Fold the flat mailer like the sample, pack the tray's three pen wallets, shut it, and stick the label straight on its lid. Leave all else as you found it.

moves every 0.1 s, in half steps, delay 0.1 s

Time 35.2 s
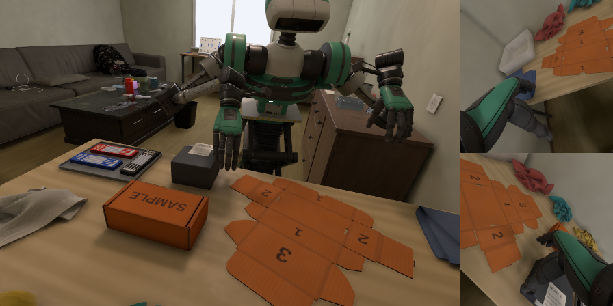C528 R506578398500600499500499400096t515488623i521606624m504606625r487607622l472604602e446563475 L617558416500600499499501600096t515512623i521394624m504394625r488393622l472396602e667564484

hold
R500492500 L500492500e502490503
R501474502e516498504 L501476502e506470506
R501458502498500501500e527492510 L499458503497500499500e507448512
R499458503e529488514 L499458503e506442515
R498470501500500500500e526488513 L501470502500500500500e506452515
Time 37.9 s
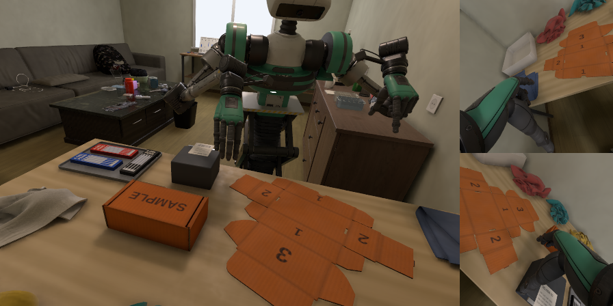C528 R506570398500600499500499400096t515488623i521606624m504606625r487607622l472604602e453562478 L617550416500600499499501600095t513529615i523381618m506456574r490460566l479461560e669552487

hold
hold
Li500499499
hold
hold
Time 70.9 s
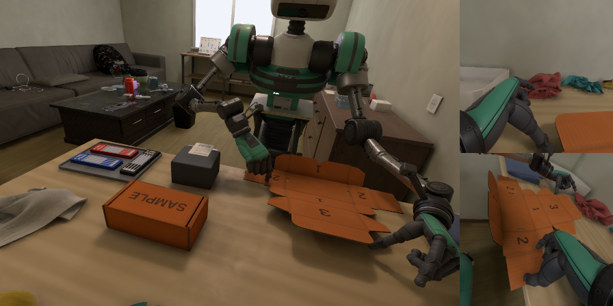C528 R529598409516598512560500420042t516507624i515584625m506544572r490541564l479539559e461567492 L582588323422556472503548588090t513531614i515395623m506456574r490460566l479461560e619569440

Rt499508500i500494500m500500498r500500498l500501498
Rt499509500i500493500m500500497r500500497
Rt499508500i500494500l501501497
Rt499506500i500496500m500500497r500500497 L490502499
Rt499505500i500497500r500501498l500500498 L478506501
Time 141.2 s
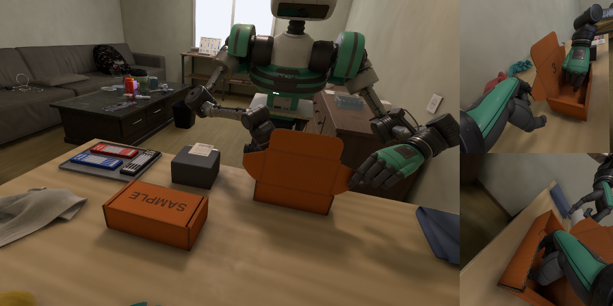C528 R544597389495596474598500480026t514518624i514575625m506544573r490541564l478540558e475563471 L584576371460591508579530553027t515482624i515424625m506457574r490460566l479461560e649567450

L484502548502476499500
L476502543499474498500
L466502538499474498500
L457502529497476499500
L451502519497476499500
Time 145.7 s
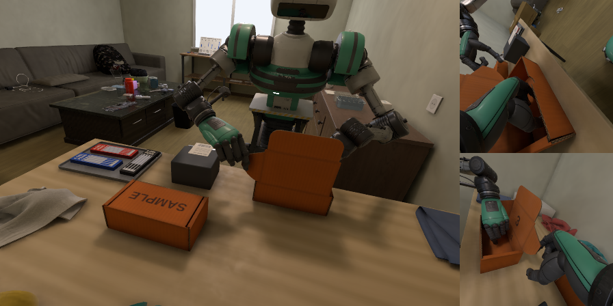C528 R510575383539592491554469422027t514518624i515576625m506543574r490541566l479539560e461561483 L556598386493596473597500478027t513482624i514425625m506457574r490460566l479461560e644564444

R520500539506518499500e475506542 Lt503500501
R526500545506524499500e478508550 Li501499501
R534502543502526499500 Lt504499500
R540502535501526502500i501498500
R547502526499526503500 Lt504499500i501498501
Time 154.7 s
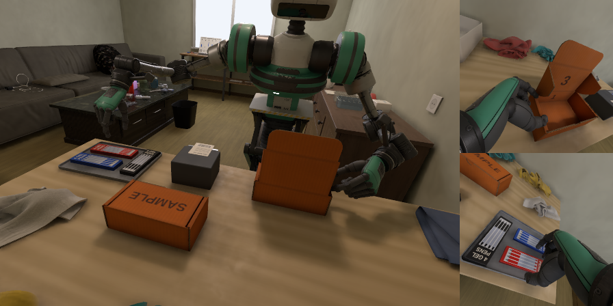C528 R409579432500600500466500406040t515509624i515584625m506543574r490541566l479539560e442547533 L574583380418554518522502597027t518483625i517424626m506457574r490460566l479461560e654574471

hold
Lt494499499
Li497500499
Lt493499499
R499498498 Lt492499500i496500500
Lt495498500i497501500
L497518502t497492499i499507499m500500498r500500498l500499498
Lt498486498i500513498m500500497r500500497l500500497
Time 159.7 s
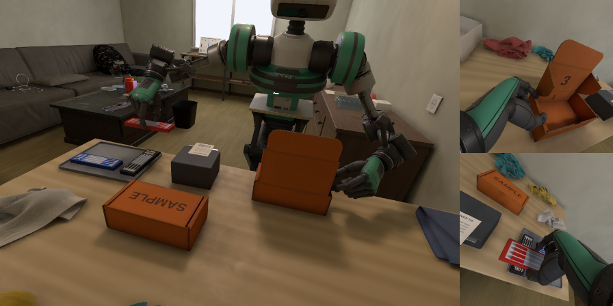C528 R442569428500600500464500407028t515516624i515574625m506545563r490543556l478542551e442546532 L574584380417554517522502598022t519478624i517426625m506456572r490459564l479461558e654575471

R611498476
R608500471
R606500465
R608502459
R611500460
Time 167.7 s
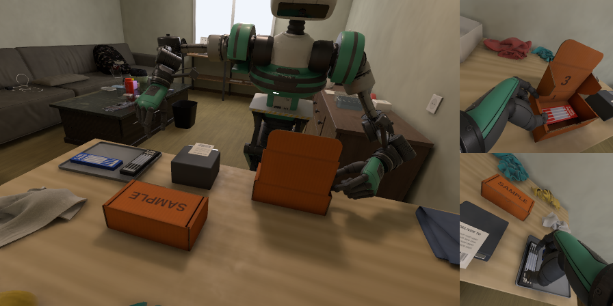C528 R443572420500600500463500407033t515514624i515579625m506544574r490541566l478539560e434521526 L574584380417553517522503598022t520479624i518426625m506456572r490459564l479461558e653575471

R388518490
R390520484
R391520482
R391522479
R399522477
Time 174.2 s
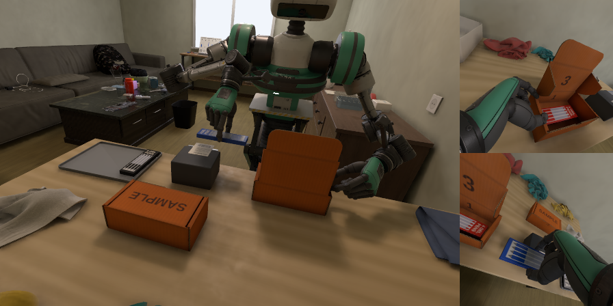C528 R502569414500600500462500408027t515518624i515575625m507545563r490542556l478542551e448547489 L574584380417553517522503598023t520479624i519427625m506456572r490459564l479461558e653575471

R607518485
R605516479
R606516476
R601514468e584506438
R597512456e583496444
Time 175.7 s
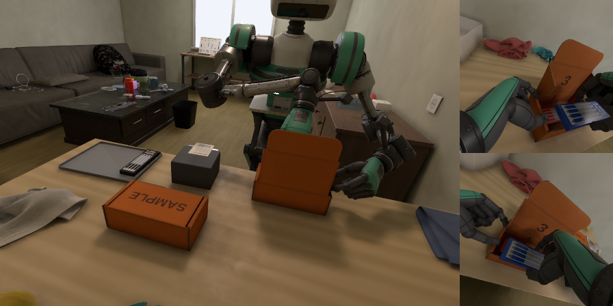C528 R551576395500600500461500408027t515518624i515575625m507545563r490542556l478542551e486547455 L574584380417553517522503598022t520479624i519426625m506456572r490459564l479461558e653575471

R491542459
R495548475
R498546488
R498544492
R499544494e499508505
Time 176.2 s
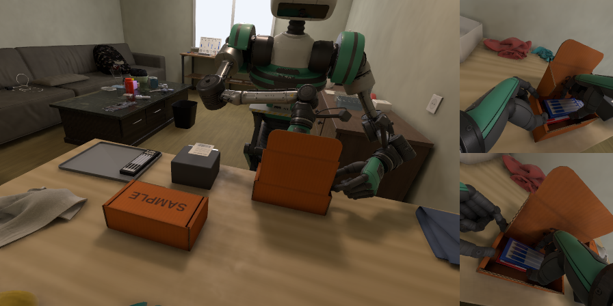C528 R549585386500600500463500407027t515518624i515575625m507545563r490542556l478542551e487549456 L574584380417553517522503598023t520479624i519427625m506456572r490459564l479461558e653575471

R500538496
R498530497
R499518498
hold
R501502497
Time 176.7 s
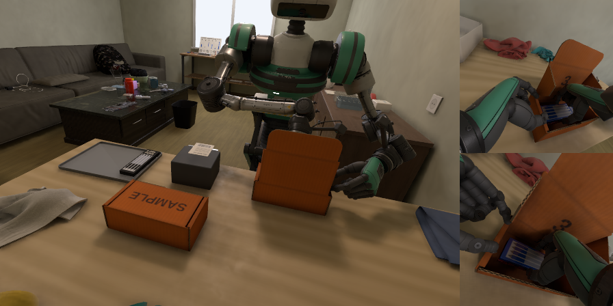C528 R549594386500600500463500407027t515518624i515575625m507545563r490542556l478542551e487551457 L574584380417553517522503598023t520479624i519427625m506456572r490459564l479461558e653575471

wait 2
Rt501511498i501490498
Rt500501500i500499500
Rt500499500i500501500
Rt500498500i500501500
Rt500498500i500502500
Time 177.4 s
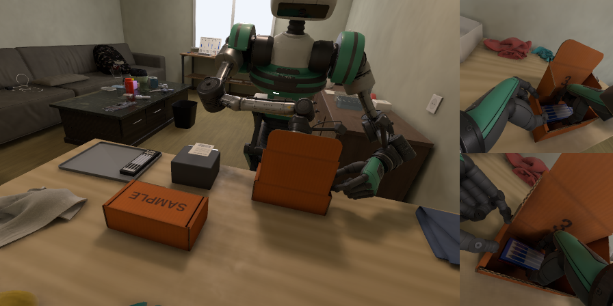C528 R549594386500600500463500407030t515516625i515577626m507545563r490542556l478542551e487551457 L574584380417553517522503598023t520479624i519427625m506456572r490459564l479461558e653575471

Rt500498500i500502500
Rt500498500i500502500
Rm500500502r500499501l500499501
R501500497m500499505r500497503l500500503
R501498497m500498507r500498506l500499504
R501482497t500501500m500499508l501498506
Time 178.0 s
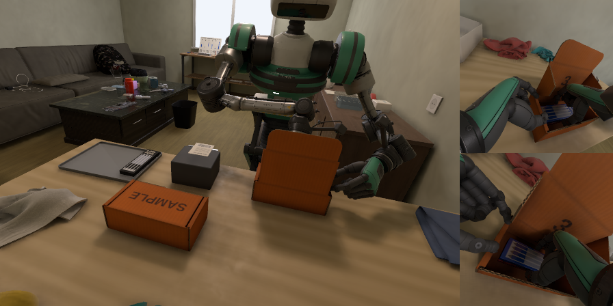C528 R549593386500600500463500407034t515513625i515580626m507544566r490540558l478542553e487551457 L574584380417553517522503598023t520479624i519427625m506456572r490459564l479461558e653575471

R500458500
R503436510m500500504r500500502l500499502
R505424525r500500502l500500502
R495432544502492499500r500500502
R475450565502480499500r500500502e441490518
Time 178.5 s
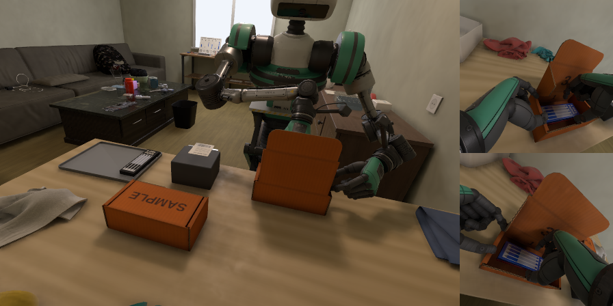C528 R550580390500600500463500407032t515514625i515580626m506543574r490540563l478540558e486548456 L574584380417553517522503598023t520479624i519427625m506456572r490459564l479461558e653575471

R451470572503470501500r500500502e412494536
R434480565501464502500e400494550
R420486550502462499500e396492564
R410488535502462499500e394486576
R402492526502464499500e400478587
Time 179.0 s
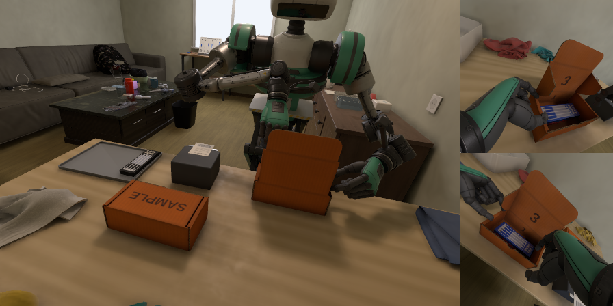C528 R536572406500600500490500401032t515514625i515580626m506543574r490540566l478540559e466547465 L574584380417553517522503598023t520479624i519427625m506456572r490459564l479461558e653575471

R397494522502464499500
R395496518502464499500
R395500518502464499500
R398502519502464499500
R399502521500462500500
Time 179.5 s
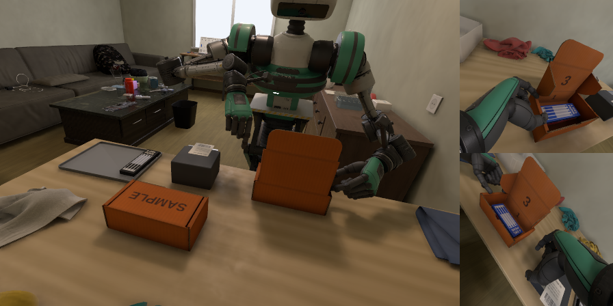C528 R510571412501600500521500402032t515514625i515580626m506543574r490540566l478540559e444540490 L574584380417553517522503598023t520479624i519427625m506456572r490459564l479461558e653575471

R398502519500462500500
R395502518500464500500
R397502517502464499500
R396502515502462499500
R396502511502462499500
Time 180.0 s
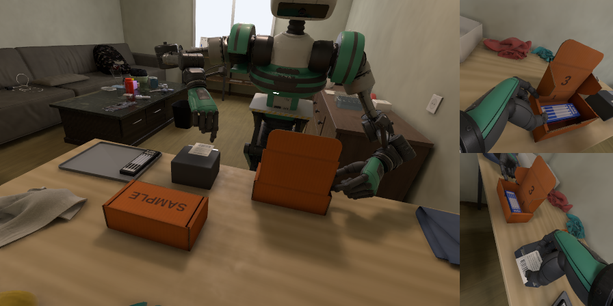C528 R484571418500600500551500414032t515514625i515580626m506543574r490540566l478540559e435529513 L574584380417553517522503598022t520479624i519426625m506456572r490459564l479461558e653575471

R396502507500462500500
R397504501500462500500
R397510497500462500500
R398518494501462502500
R399526493501462502500e505518460
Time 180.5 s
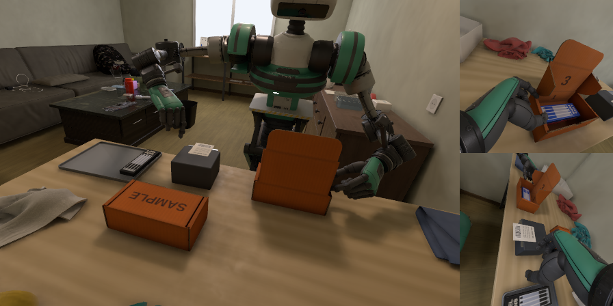C528 R457572420501600500576499435032t515514625i515580626m506543574r490540566l478540559e435526517 L574584380417553517522503598022t520479624i519426625m506456572r490459564l479461558e653575471

R400532490501462502500
R401536487500464500500
R424532488501472502500
R461516492501486502500
hold
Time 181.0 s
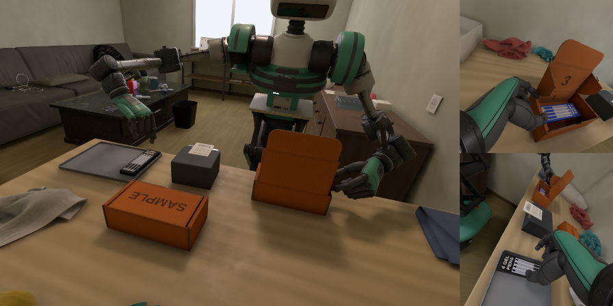C528 R435579419501600500591499459032t515514625i515580626m506543574r490540566l478540559e437532504 L574584380417553517522503598023t520479624i519427625m506456572r490459564l479461558e653575471

hold
hold
R499526489t500497500i500503500
R496550481t500494500i500506500
R495564480
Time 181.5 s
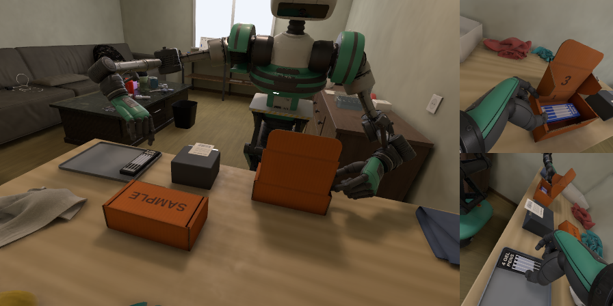C528 R434582418500600500591500459034t515513625i515581626m506543574r490540566l478540559e437533503 L574584380417553517522503598022t520479624i519426625m506456572r490459564l479461558e653575471

R494560481
R497554486
R499544494
R493528499
R485512502
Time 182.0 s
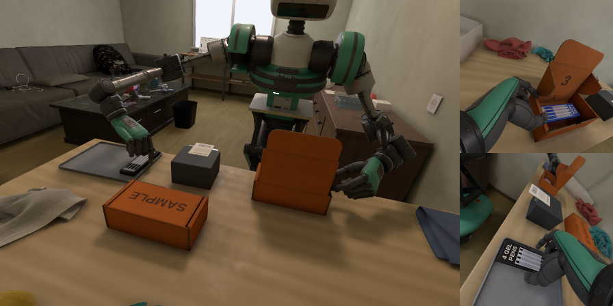C528 R434595415500600500591500459041t515509625i515585626m506543574r490540566l478540559e440538497 L574584380417553517522503598023t520479624i519427625m506456572r490459564l479461558e653575471

R478504501
R479504503
R487508501i500498500
R495512499i500497500
R498512497
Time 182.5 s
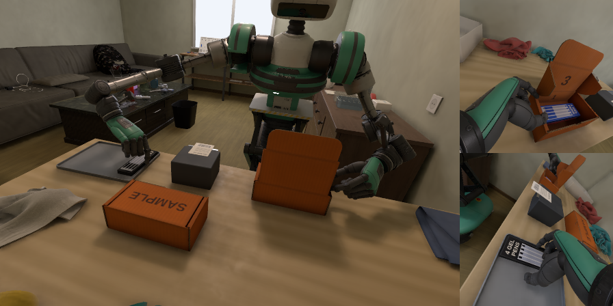C528 R430596416501600500591499459043t515508625i515589625m506543574r490540566l478540559e441538496 L574584380417553517522503598022t520479624i519426625m506456572r490459564l479461558e653575471

R498512497i500495500
Ri500494500
Ri500493500
hold
R499512498t500504500i500492501
R502512496t500510500i500487501
R504512495t500510500i500486501
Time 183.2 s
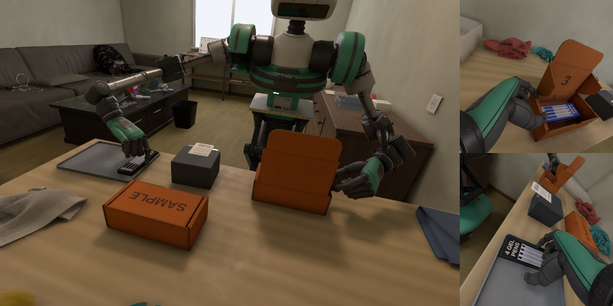C528 R430596416501600499591498460041t515510625i515588625m506543574r490540566l478540559e441539496 L574584380417553517522503598022t520478624i519426625m506456572r490459564l479461558e653575471

R504512495t499510500i500488500
R502514496
Rt500501500i501490500
R497508499t500498500i500490500
R497496499t501505499i501493500
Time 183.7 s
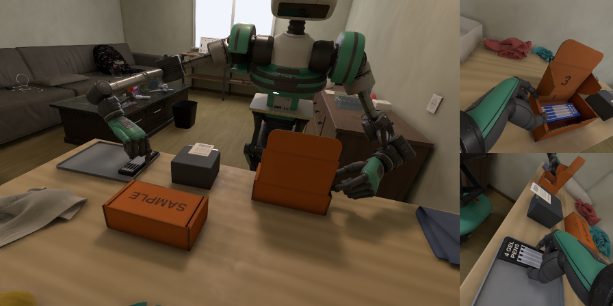C528 R431595416501600499591498460028t515519625i514581626m506543574r490540566l478540559e441539496 L574584380417553517522503598022t520478624i519426625m506456572r490459564l479461558e653575471

R496474498t501514497i502487498m500500497r500500497l501500498
R500446496t501511498i501495499e490474506
R511422499501504502500t500507499i500494499m500500497r500500497l501500497
R529410506503510501500t500503500i500496499m500500497r500501498l500500498
R548416512502518499500t499493502i499501501m500500503r500500502l500500502
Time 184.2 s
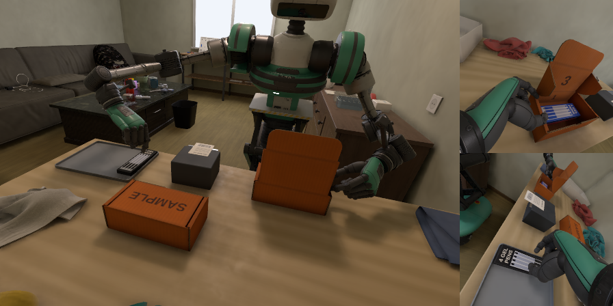C528 R431586416500600500591500459013t516529623i516571625m507543571r490540563l479540557e439535499 L574584380417553517522503598023t520479624i519427625m506456572r490459564l479461558e653575471

R540448509500514500500m500500502r500501503l500500502
Rm500500504
R502500496501502497500t500497500r500500502l500500501
hold
hold
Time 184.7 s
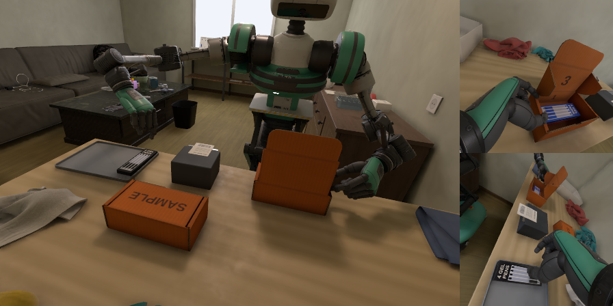C528 R438574418500600500587500451020t515522624i515572626m507543574r490540566l479540559e436530507 L574584380417553517522503598023t520479624i519427625m506456572r490459564l479461558e653575471

Rl500499501 L501502497500500500500
hold
hold
hold
hold
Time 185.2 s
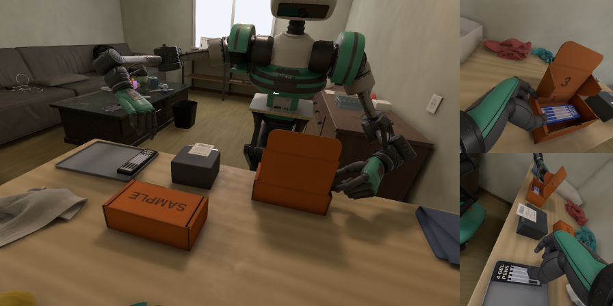C528 R438574418501600500587500451020t515522624i515572626m507543574r490540566l478539560e436531506 L574584379417553516522504598024t518481624i516428625m506456572r490459564l479461558e653575471

R477524508500490500500t500499500 L500518500
R458546515499482503500t500494500i500506499 L500528500
R465540511500486500500t500488500i500511499 L501528502
R485518502500494500500t500488500i500512500
L501526502
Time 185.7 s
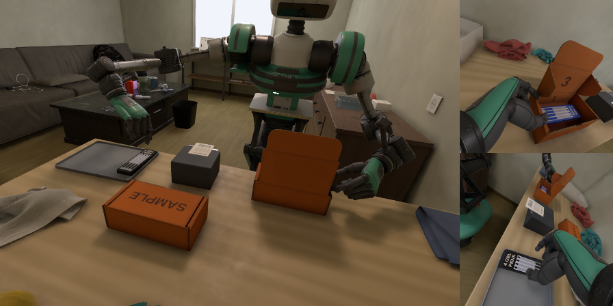C528 R432580420501600500591499458031t515515624i515579625m507543574r490540566l478539560e437532504 L574584379416552516521505598023t520480624i518428625m506456572r490459564l479461558e653575472

hold
hold
R499524489t500498500i500501500
R496546481
R498560476
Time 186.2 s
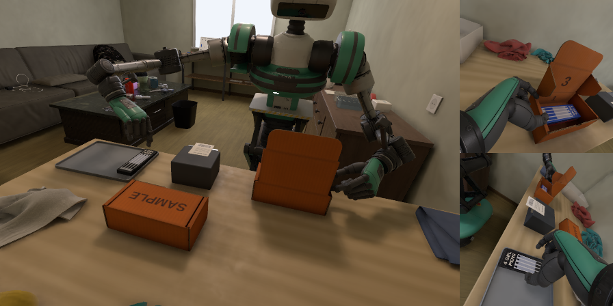C528 R432583419500600500591500458040t515509624i515585626m507543574r490540566l478539560e437533504 L574584379416552516521506598023t521480624i518427625m506456572r490459564l479461558e653576472

R496558477
R497552483
R500544491
R500534496
R501524497
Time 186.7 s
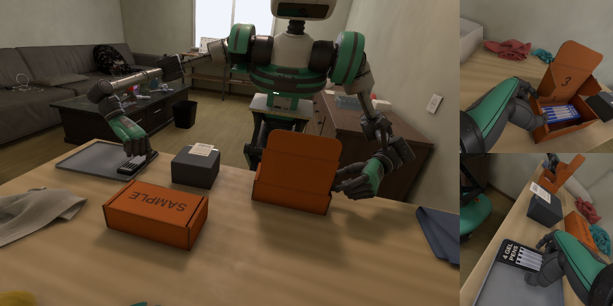C528 R432596416500600500591500458041t515508624i515585626m507543574r490540566l478539560e440538498 L574584379416552516521506598023t521480624i518428625m506456572r490459564l479461558e653576472

hold
hold
Rt500503500i500498500
Rt500509500i500493500
Rt500513500i500489500
Ri500501500
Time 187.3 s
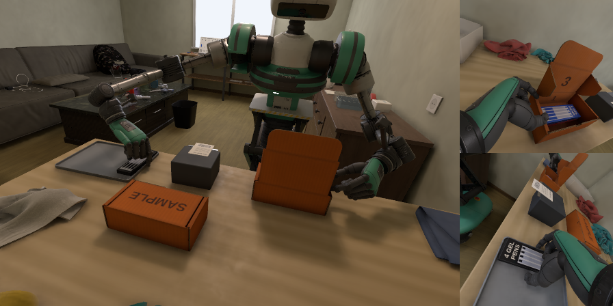C528 R432597416500600500591500458039t515510624i515585626m507543574r490540566l478539560e441539497 L574584379416552516522506598023t521480624i518427625m506456572r490459564l479461558e653576472

Rt501511500
Rt501503500i501494500r500500499l501500499
Rt501509499i501485499m500500497r500500497l501500497
R501506497t502515497i502478497
Rm500500497r500500497
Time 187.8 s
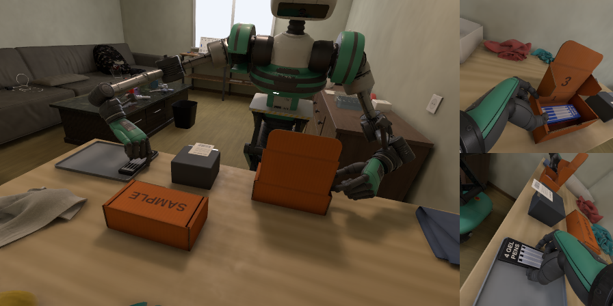C528 R432597416500600500591500458030t515518624i515582626m507543573r490540564l479539558e441539497 L574584379416552516521506598023t521480624i518427625m506456572r490459564l479461558e653576472

Rt502519496i502478496m500500497r500500497l501500497
Rm500500497
Rm500500497r500500497
R499504498m500500497r500500497l500500498
R499494498
R499480498m500500497r499501497l500501498
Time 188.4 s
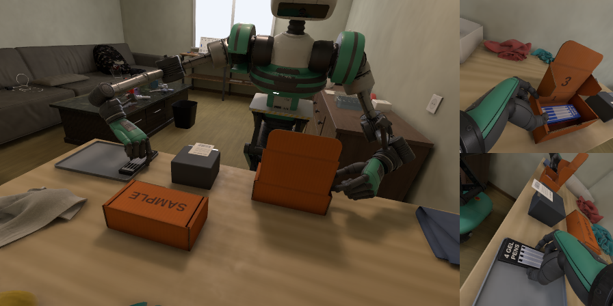C528 R432597416500600500591500458028t515519624i515580625m507543567r491540560l480539554e441539497 L574584379416552516521506598023t521480624i518427625m506456572r490459564l479461558e653576472

R498452497
R502430496t502519496m500501497l500501499
R517412502500506500500r500501499l500501499e482466524
R525422504500508500500e482466533
R518456504m500501499r500501499l500501499
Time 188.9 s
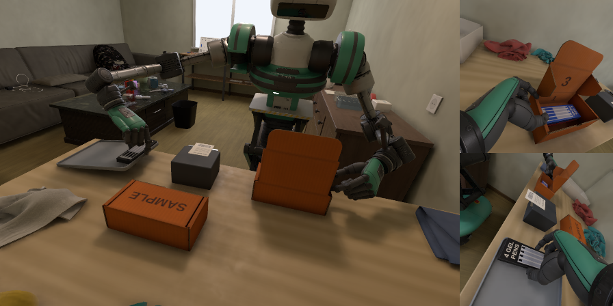C528 R433585416500600500590500457028t515519624i515580625m507544563r490541557l479540552e439535500 L574584379416552516521505598024t521481624i518428625m506456572r490459564l479461558e653576472

R506488499502502499500r500501499l500501499
Rt502520496i502480497
Rr500502499
L501502497500500500500
R501500497i502480496
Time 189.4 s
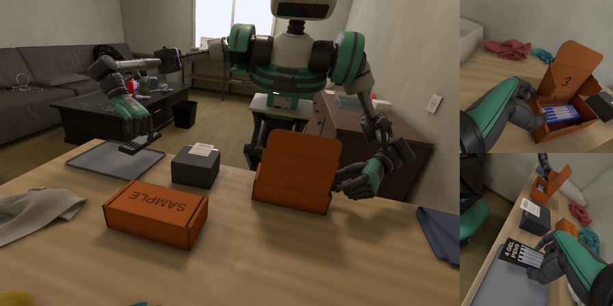C528 R435579417500600500589500455026t516520624i515578625m507545563r490542556l478541551e437532503 L574584379416552516521506598023t521480624i518428625m506456572r490459564l479461558e653576472

hold
hold
L502506499
R511494503500504500500
R544476512500516500500
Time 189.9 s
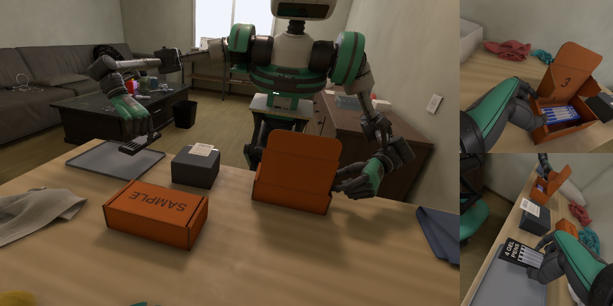C528 R435579417500600500589500455026t516520624i515578625m507545563r490543556l478541551e437532503 L574584379416551515521506597024t519481624i516428625m506456572r490459564l479461558e652576472

R576456521500528500500
R597450525500536500500
R604458521500538500500
R610476511500538500500
R612492498500540500500
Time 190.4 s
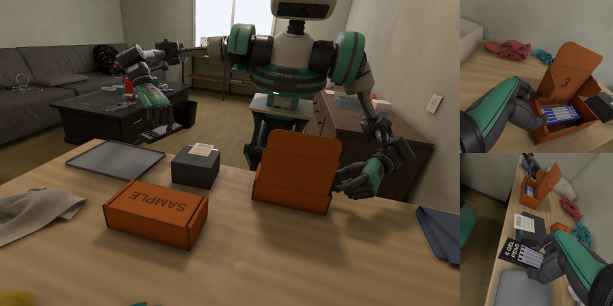C528 R450571421499600500579501438026t516520624i515578625m507545563r490543556l478541551e434525517 L574584379416551515521506597024t519481624i516428625m506456572r490459564l479461558e652576472

R614500490499540498500
R614500486499540498500t500520495
R614498481499540498500
R614500481502540499500e509530442
R612504482502542499500
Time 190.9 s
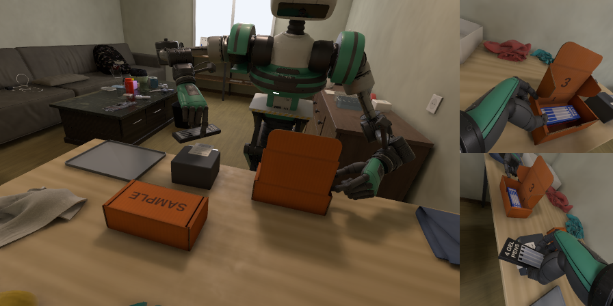C528 R481569419499600500550500414026t515520624i515578625m507545563r490543556l478541551e435527516 L574584379416551515521506598024t519481624i516428625m506456572r490459564l479461558e652576472

R612504482500542500500
R612508482498540501500
R612512482498540501500
R612514482500540500500
R611516481500540500500
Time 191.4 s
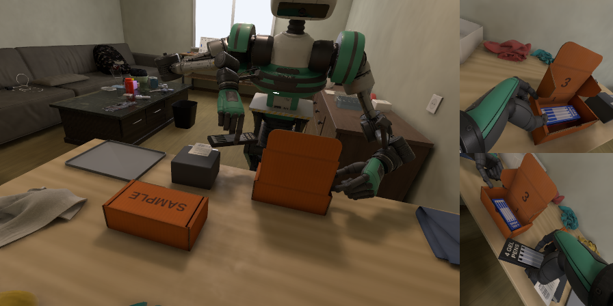C528 R509570415499600500518500402026t515520624i515578625m507545563r490543556l478541551e442539494 L574584379416551515521506598024t519481624i516428625m506456572r490459564l479461558e652575472

R606516476498540501500e591538393
R605514470498542501500e601528399
R600512457498540501500e611520404
R596512446500540500500e618512417
R591512434500538500500
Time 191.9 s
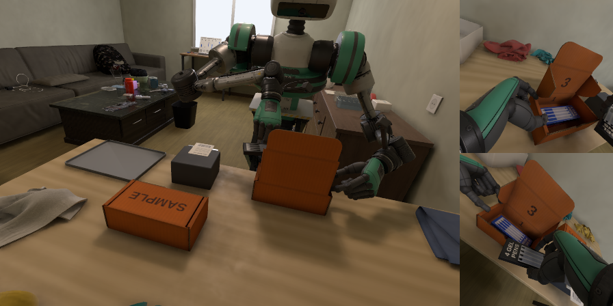C528 R536574407500600500482500402026t515520624i515578625m507545563r490543556l478541551e465548467 L574584379416551515521506597024t519481624i516428625m506456572r490459564l479461558e652576472

R579506437500534500500
R546504460500520500500
hold
hold
hold
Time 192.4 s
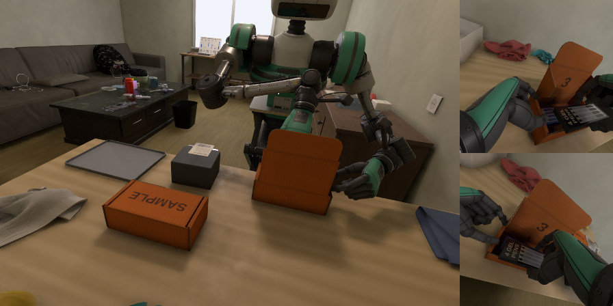C528 R551576396499600501460500408026t515520624i515578625m507545563r490543556l478541551e486548456 L574584379416551515521506597024t519481624i516428625m506456572r490459564l479461558e652576472

hold
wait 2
R500500500
hold
hold
R496508477 L502518499
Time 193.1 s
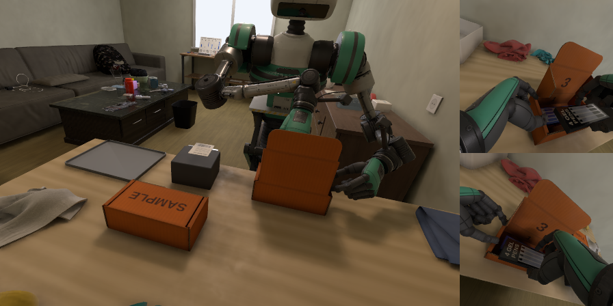C528 R551576396500600500460500408026t515520624i515578625m507545563r490543556l478541551e486548456 L574584379416551515521506597024t519481624i516428625m506456572r490459564l479461558e652576472

R494518457 L502528499
R493530451 L502528499
R495542459
R495552471 L500526500
R497552483e499512505
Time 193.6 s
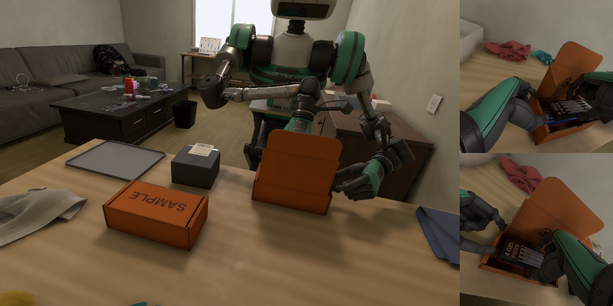C528 R550581388500600501460500408026t515520624i515578625m507545563r490543556l478541551e488548455 L574584379415551515521507597024t522481624i518428625m506456572r490459564l479461558e652576472

R498544492e497510506
R498532497e497508506
R501518497
R501508497
R501506497500500500500
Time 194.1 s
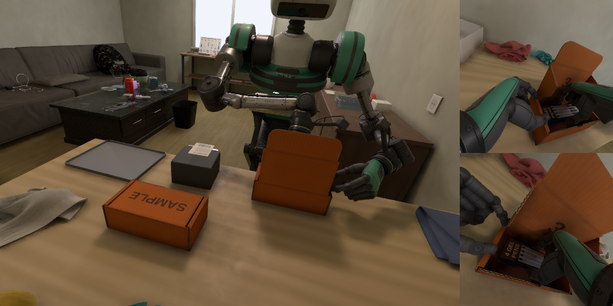C528 R549590387500600500460500408026t515520624i515577625m507545563r490543556l478541551e488551457 L574584379415550515521508597024t522481624i518428625m506456572r490459564l479461558e652576473

hold
hold
R500502496
hold
hold
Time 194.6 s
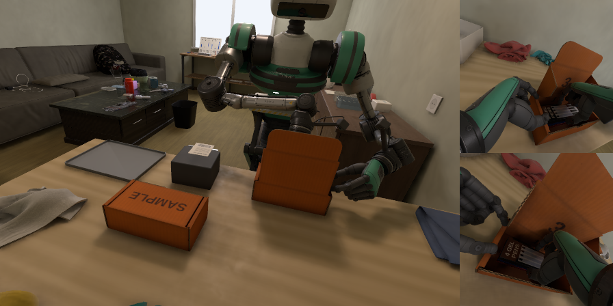C528 R549590387500600499460499408026t515520624i515577625m507545563r490543556l478541551e488551457 L574584379415550515521508597024t522481624i518428625m506456572r490459564l479461558e652576473

hold
R500502496
hold
Rt502520495
hold
Rt501514497i501486498
Rt500504500i500496500 L500528500
Rt500499500i500501500 L500530500
R501500497t500499500i500501500
R501492497t500499500i500502500
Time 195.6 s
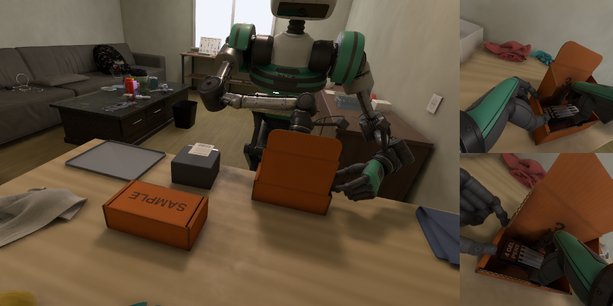C528 R549590387500600500460499408029t515518624i515579625m507545563r490543556l478541551e488551457 L574584379415550514521508597024t523481624i519428625m506456572r490459564l479461558e652576473

R501472497t500498500i500502500
R500448500
R504428516t500497500i501500500m500499505r500498504l500499504
R509420532499498498500i500499500m500499506l500499503
R514426529494490490500m500500506r500498507l501498506e478484498
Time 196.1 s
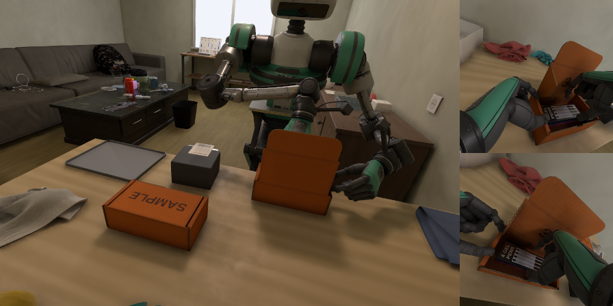C528 R549580388500600499460499408032t515516624i515581625m507545563r490543556l478541551e487548455 L574585379415550514521508597024t523481624i519428625m506456572r490459564l479461558e652576473

R516436516487482482500m500500506l500499503
R516434507483478478500m500500505l500500503
R513424502482478480500m500499505r500500502l500500502
R509412495483484487500r500500502
R503406485485492495500l501500502e495464487
